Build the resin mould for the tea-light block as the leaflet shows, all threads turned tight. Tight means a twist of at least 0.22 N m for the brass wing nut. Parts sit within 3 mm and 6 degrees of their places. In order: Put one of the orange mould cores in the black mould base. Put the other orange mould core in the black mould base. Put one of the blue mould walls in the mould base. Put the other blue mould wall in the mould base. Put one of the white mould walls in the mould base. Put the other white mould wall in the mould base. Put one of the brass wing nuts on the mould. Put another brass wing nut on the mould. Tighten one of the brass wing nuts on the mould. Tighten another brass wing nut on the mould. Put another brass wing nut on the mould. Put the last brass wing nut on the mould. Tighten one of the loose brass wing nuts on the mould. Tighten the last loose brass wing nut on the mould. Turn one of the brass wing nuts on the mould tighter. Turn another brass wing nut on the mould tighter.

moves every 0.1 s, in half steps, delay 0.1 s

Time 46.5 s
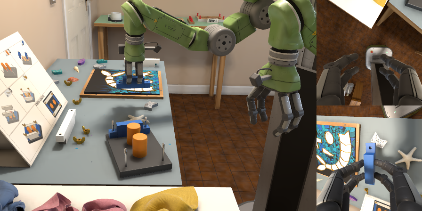C524 R480594527495596528516528405017t518484645i518518646m482517646r482484645e553558533 L568584426500600500448500585052t518534647i518466647m482466647r482534647e632549458

R514490361496492499500
R517492361496494499500i500475488m500474487r500522490
R520492361496494499500
R521492362496492499500
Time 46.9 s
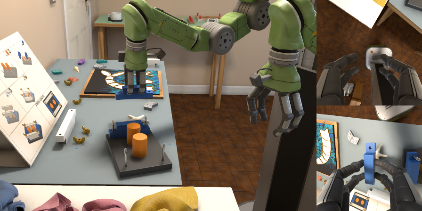C524 R483592498494596526520527406017t518484645i518518646m482517646r482484645e549555523 L568584426500600500448500585052t518534647i518466647m482466647r482534647e633549458

R523490361494492500500
R524490362496492501500
R524490362497494500500
R523490361496494499500
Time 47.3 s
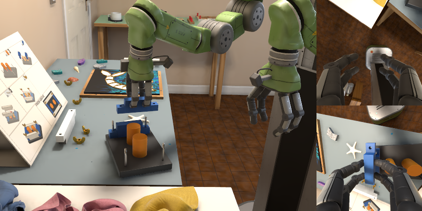C524 R487591469493597524525525407017t518484645i518517646m482517646r482484645e545550509 L568584426500600500448500585052t518534647i518466647m482466647r482534647e633549458

R521490362496494499500
R521494368496494499500
R520498381496494501500
R515502412496496501500
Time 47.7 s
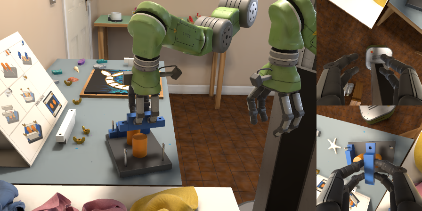C524 R491590441494597523529524407017t518484645i518517646m482517646r482484645e540545491 L568584426500600500448500585052t518534647i518466647m482466647r482534647e633549458

R512508447
R507510476
R503508491
hold
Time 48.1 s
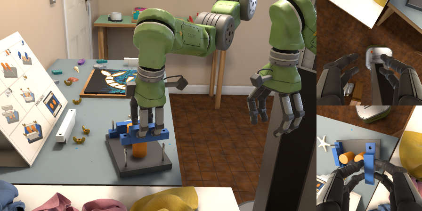C524 R493592431493597522530523408017t518484645i518517646m482517646r482484645e539541482 L568584426500600500448500585052t518534647i518466647m482466647r482534647e633549458

R500500503t500514494r500522491
hold
hold
hold
hold
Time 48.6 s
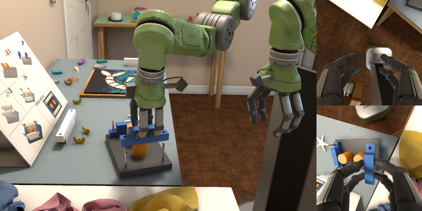C524 R493592431493597522530523407017t518484645i518517646m482517646r482484646e539541482 L568584426500600500448500585052t518534647i518466647m482466647r482534647e633549458

hold
R500498506
R502498507
hold
R501498504
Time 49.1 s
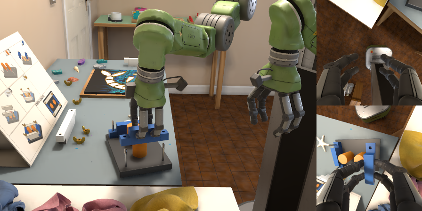C524 R493592431493597521530523407017t518484645i518517646m482517646r482484646e539542482 L568584426500600500448500585052t518534647i518466647m482466647r482534647e633549458

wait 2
R501502504
R503506503
R503508503
R503508503501500501500
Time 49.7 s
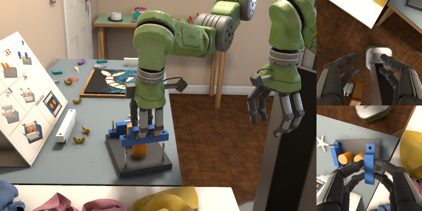C524 R493593431493597522530523407017t518484645i518517646m482517646r482484646e539542482 L568584426500600500448500585052t518534647i518466647m482466647r482534647e633549458

R503508503
R503510503
R501508501
R500508503
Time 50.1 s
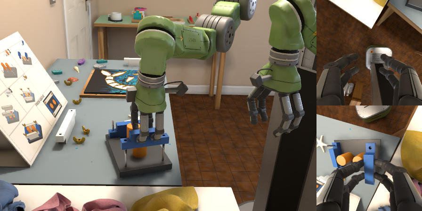C524 R493595431492597523530524408017t518484645i518517646m482517646r482484646e540543482 L568584426500600500448500585052t518534647i518466647m482466647r482534647e633549458

R500508503
R501510504
R500510503i500475487r500521492
R503510503
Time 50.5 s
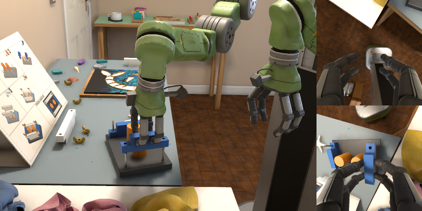C524 R493598431492597522530524408017t518484645i518517646m482517646r482484646e540543482 L568584426500600500448500585052t518534647i518466647m482466647r482534647e633549458

R501508504
R501508504
R500508503
R500510503
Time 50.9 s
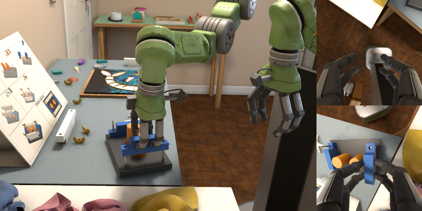C524 R493600431492597522530524408017t518484645i518517645m482517646r482484646e540544482 L568584426500600500448500585052t518534647i518466647m482466647r482534647e633549458

R500510503
R501510504
R501510504
R503510503
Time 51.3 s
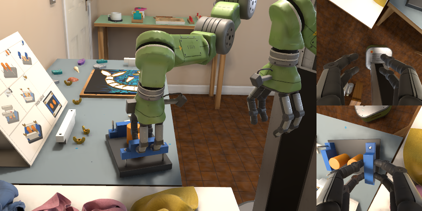C524 R493602431492597522530524408017t518484645i518517645m482517646r482484646e540544482 L568584426500600500448500585052t518534647i518466647m482466647r482534647e633549458

R500508503
R500508503
R501508501
R501510501501500501500
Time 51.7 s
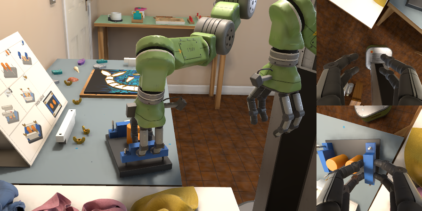C524 R493605431492597522530524408017t518484645i518517645m482517646r482484646e540544482 L568584426500600500448500585052t518534647i518466647m482466647r482534647e633549458

R501510501
R503508500501500501500
R503508500503500500500
R501508501
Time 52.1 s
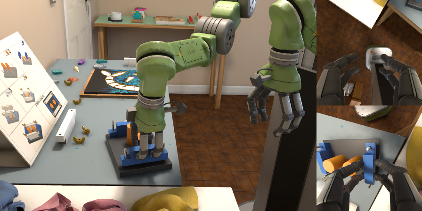C524 R493607431492597524530525408017t518484645i518517645m482517646r482484646e540544482 L568584426500600500448500585052t518534647i518466647m482466647r482534647e633549458

R500506503
hold
hold
Rt500513495i500478490m500477489r500520492
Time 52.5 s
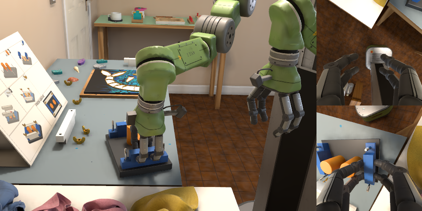C524 R493609431492597525530526408017t518484645i518517645m482517646r482484646e540543481 L568584426500600500448500585052t518534647i518466647m482466647r482534647e633549458

Rt500506498i500490496m500489496r500509497
Rt500499500i500501500m500500501r500500501
R501496501m500501500r500499500
Rt500499500i500501500m500501500r500499500
R503498503t500498500i500501500m500502499r500498499
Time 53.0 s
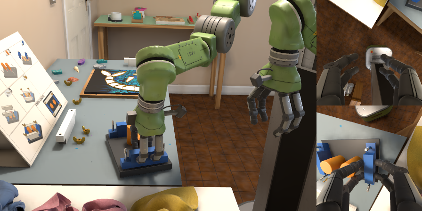C524 R493609431492597525530526408021t518482646i518519646m482519647r482482647e540543481 L568584426500600500448500585052t518534647i518466647m482466647r482534647e633549458

Rt500496500i500503500m500503500r500497500
Rt500492500i500507500m500507500r500491500
Rm500507500r500490500
Ri500505501r500490500
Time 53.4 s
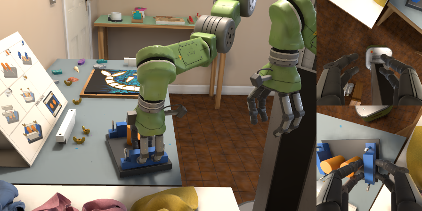C524 R493608431492597525530526408029t518477646i518522646m482522646r482479646e540543481 L568584426500600500448500585052t518534647i518466647m482466647r482534647e633549458

Rt500498501r500493500
R501498501r500498500
R501496501
R503478500
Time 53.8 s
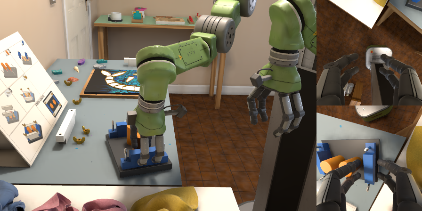C524 R493609431492597525530526408038t518473647i518527647m482527646r482470646e540543481 L568584426500600500448500585052t518534647i518466647m482466647r482534647e633549458

R503452497
R499442527500502500500r500502500
R496450574501504501500
R491470616503508500500
